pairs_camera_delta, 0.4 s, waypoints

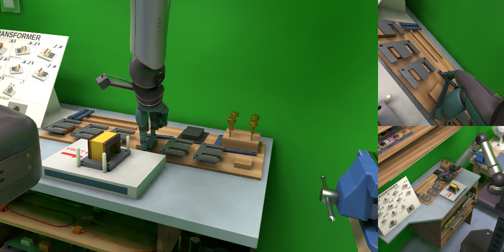R -115 35 825, -7 94 35, 1 -35 94, 96, tips 13 3 126, 23 118 118, 3 109 125, -10 40 66, -21 39 59. Base. Camera 361, 6 -94 -34

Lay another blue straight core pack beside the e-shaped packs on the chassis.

position x=-30 y=-56 z=-49 rotation rx=-1.5 ry=+4.4 rz=-3.8 grip=-15 thumb thumb_x=-1 thumb_y=+12 thumb_z=+1 index index_x=+0 index_y=+1 index_z=+0 middle middle_x=+1 middle_y=-13 middle_z=+2 ring ring_x=+0 ring_y=+0 ring_z=+0 little little_x=+0 little_y=+0 little_z=+0 | base forward=+0 left=+0 turn_left=+0.0
